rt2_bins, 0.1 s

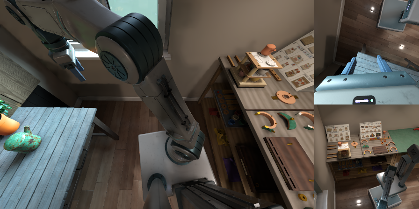R 414 421 1155, 0 0 -100, -97 -26 0, 63. Base. Camera -10 139 1493, 51 -9 -86, -17 -99 0

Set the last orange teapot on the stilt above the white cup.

0 128 128 128 128 128 128 110 126 128 130
